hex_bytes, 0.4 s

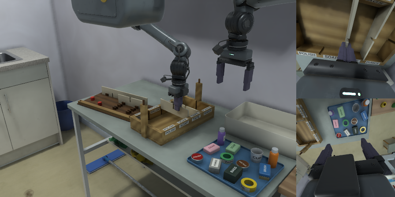R 289 329 870, 0 100 0, 67 0 -74, 94. L 133 568 1175, 0 100 0, 75 0 66, 5. Base. Camera 666, -1 40 92, 100 3 0

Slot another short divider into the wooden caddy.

8008008008008008000007FF7FB9C1800800800FFF800800800
